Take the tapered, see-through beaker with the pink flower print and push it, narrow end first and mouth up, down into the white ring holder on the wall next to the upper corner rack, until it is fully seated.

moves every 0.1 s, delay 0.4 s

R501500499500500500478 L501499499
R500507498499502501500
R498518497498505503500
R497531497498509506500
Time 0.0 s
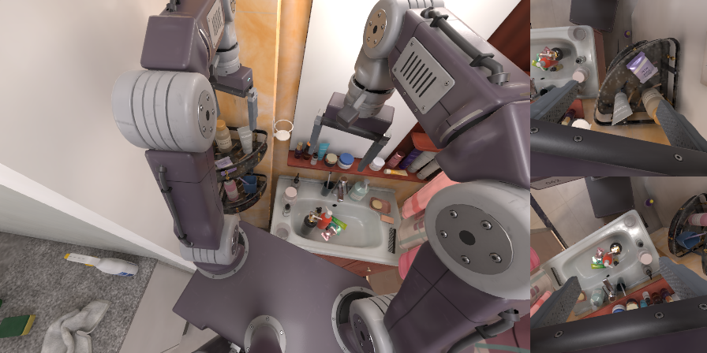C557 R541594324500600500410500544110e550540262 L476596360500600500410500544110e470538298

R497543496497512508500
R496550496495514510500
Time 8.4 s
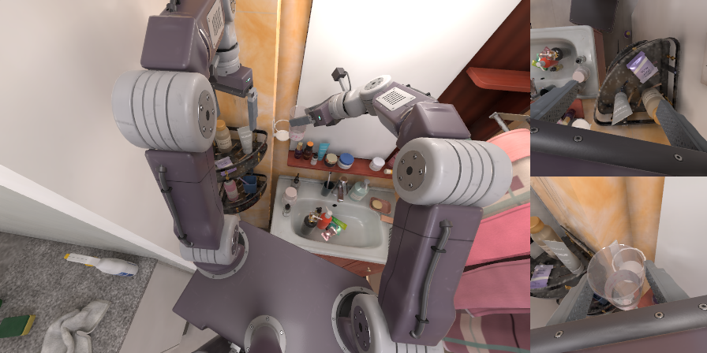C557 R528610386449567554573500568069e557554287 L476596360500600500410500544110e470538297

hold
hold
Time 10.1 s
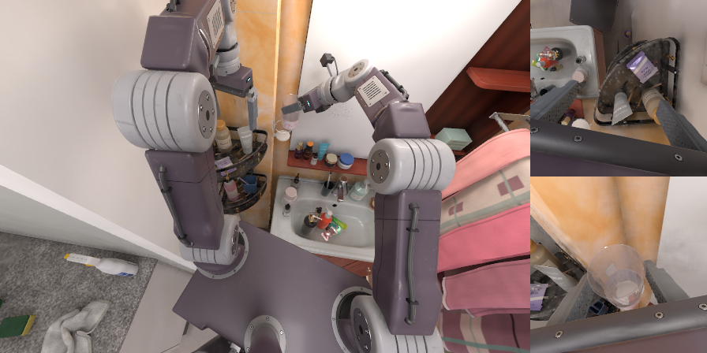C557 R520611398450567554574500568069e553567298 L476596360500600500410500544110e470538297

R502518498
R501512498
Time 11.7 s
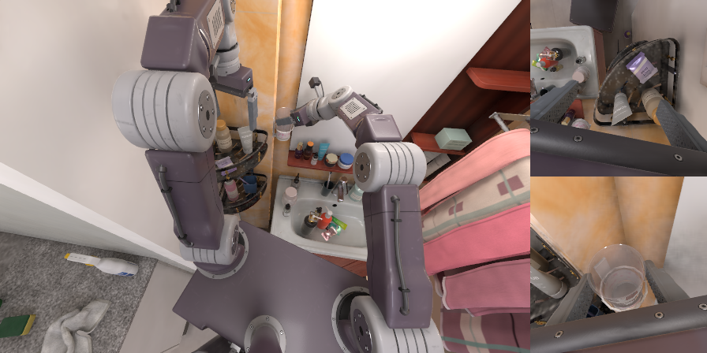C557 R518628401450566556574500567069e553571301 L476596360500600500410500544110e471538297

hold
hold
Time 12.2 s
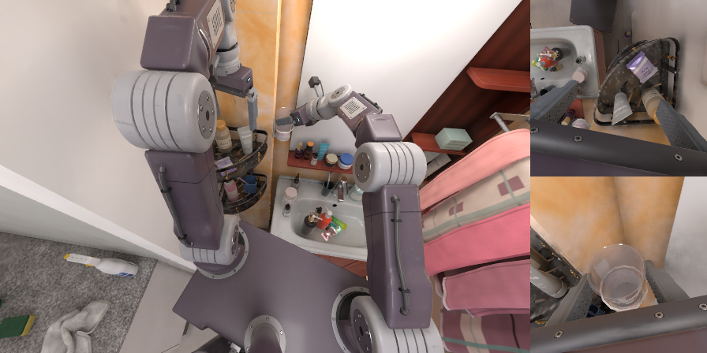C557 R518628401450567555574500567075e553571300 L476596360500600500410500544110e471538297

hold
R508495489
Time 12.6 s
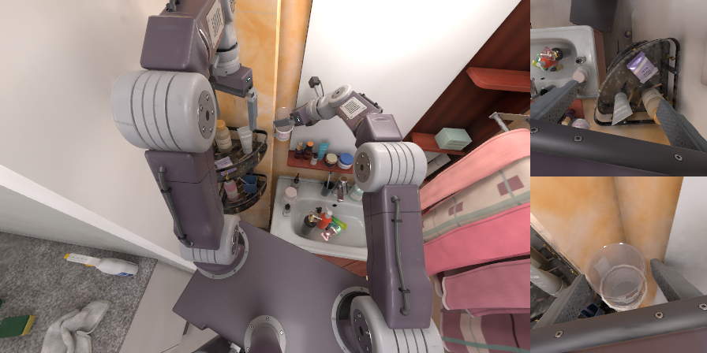C557 R518628401450567555574500567087e552571301 L476596360500600500410500544110e470538297

R526488466
R524489469
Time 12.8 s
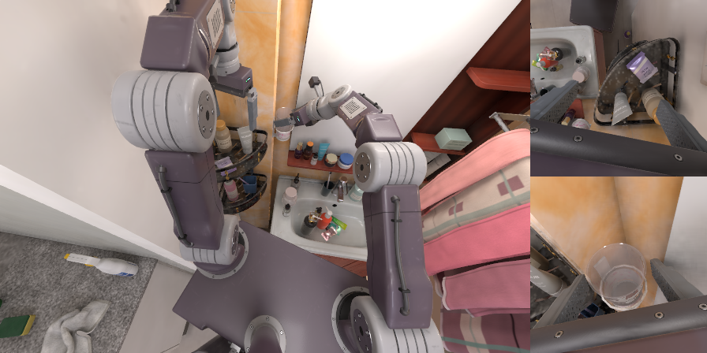C557 R519627400450567555574500567087e553569299 L476596360500600500410500544110e471538297

R518491476
R509496486
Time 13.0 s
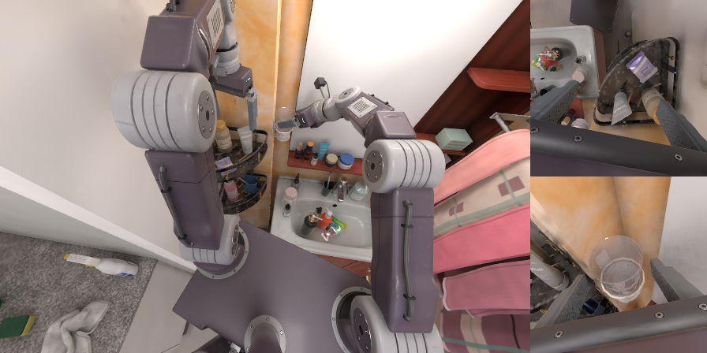C557 R522626396450567555574500567087e554565297 L476596360500600500410500544110e471538297

R503499495
hold
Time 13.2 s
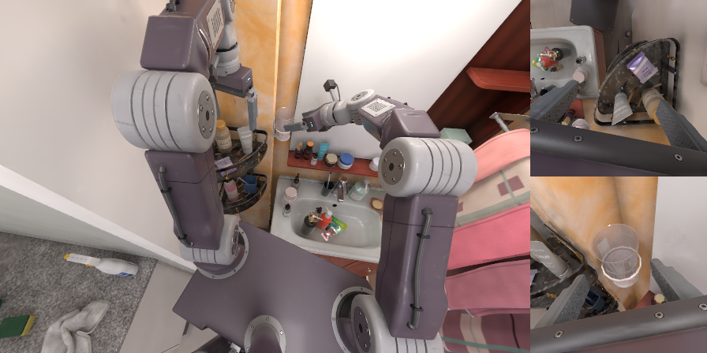C557 R528622388450566556574500567087e557557290 L476596360500600500410500544110e470538298

hold
hold
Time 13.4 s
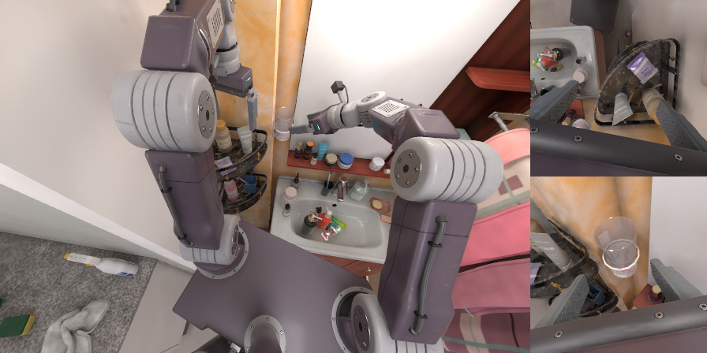C557 R531621385450566556574500567087e558554288 L476596360500600500410500544110e470538298

hold
hold
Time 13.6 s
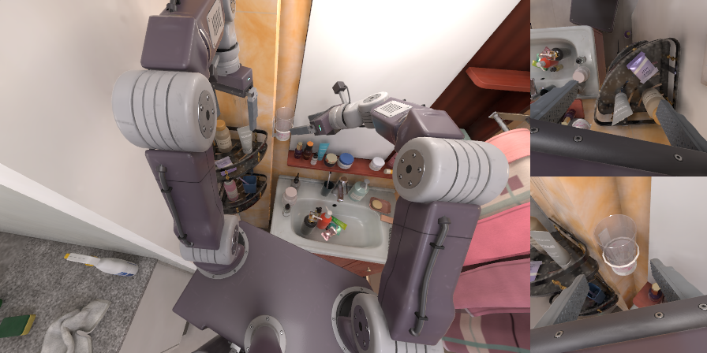C557 R531621385450567555574500567087e558554287 L476596360500600500410500544110e470538298

hold
hold
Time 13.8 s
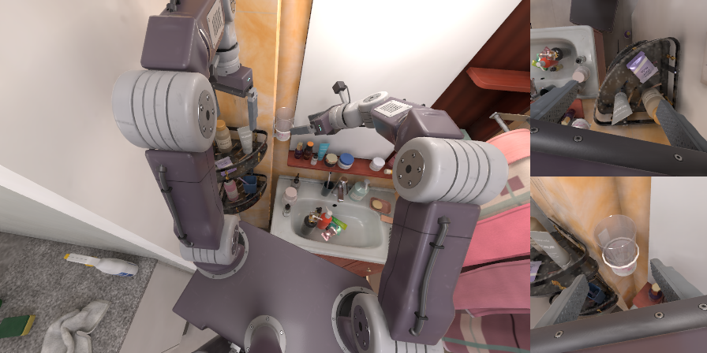C557 R531622385450567555574500567087e558554287 L476596360500600500410500544110e470538297

hold
hold
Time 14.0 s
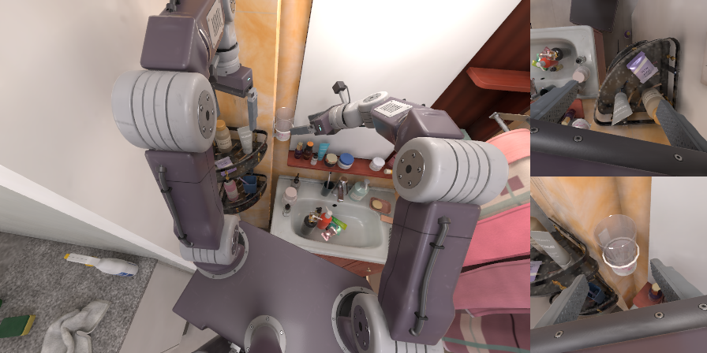C557 R531621385450567555574500567087e558554287 L476596360500600500410500544110e470538297

hold
hold
hold
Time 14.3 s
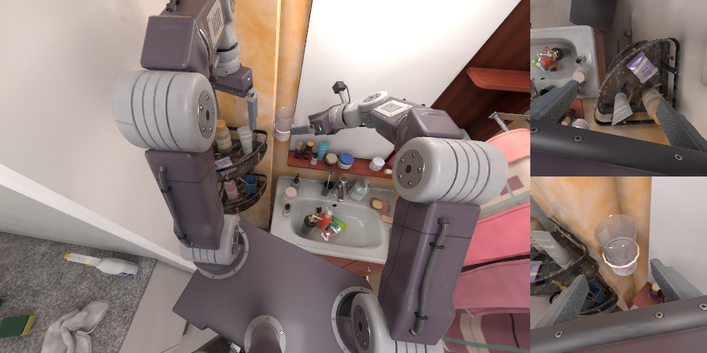C557 R531622385450567555574500567087e558555287 L476596360500600500410500544110e470538298

hold
hold
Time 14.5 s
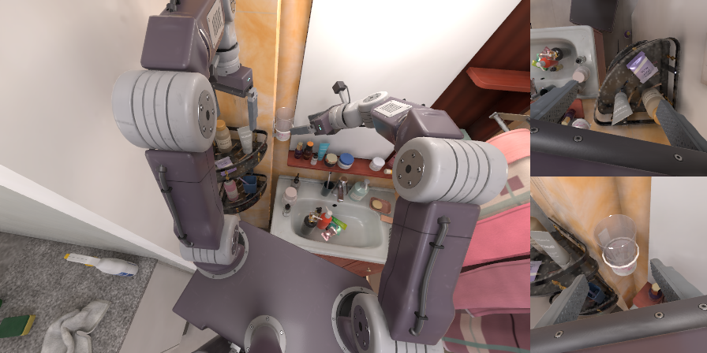C557 R531622385450567555574500567087e558554287 L476596360500600500410500544110e470538297

hold
hold
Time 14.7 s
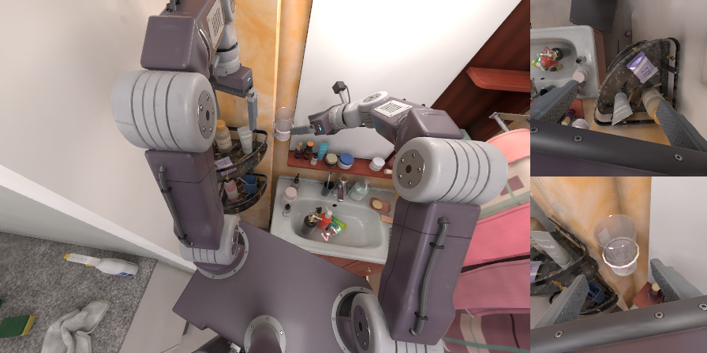C557 R531622385450567555574500567087e558554287 L476596360500600500410500544110e470538297

hold
hold
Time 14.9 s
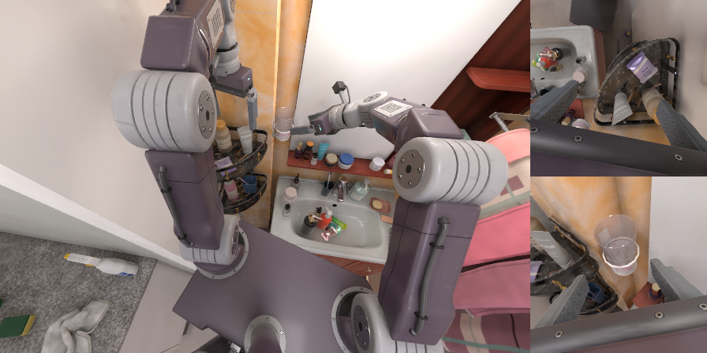C557 R531621385450567555574500567087e558555287 L476596360500600500410500544110e470538298

done
